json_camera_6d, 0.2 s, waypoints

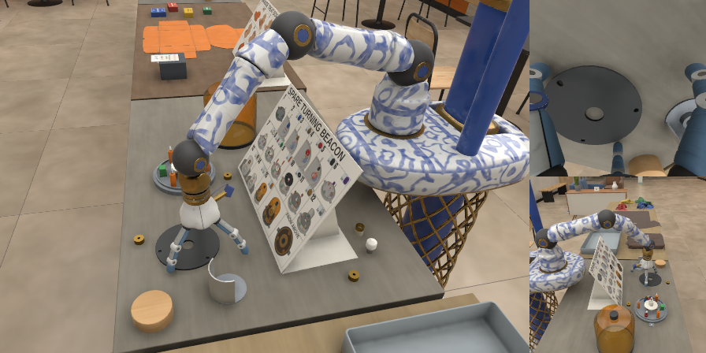R -142 167 958, 3 81 59, 29 56 -78, 142, tips 0 -99 136, 85 50 136, -85 49 136. Base. Camera 722, 4 -80 -60
{"arm": {"position": [-0.142, 0.167, 0.958], "rotation": [0.957, -0.192, 0.219, 0.290, 0.559, -0.777], "gripper": 0.142, "thumb": [0.000, -0.099, 0.136], "index": [0.085, 0.050, 0.136], "middle": [-0.085, 0.049, 0.136]}, "base": [0.000, 0.000, 0.000]}

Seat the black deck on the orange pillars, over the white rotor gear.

{"arm": {"position": [-0.142, 0.168, 0.959], "rotation": [0.957, -0.192, 0.219, 0.290, 0.559, -0.777], "gripper": 0.142, "thumb": [0.000, -0.099, 0.136], "index": [0.085, 0.050, 0.136], "middle": [-0.085, 0.049, 0.136]}, "base": [0.000, 0.000, 0.000]}
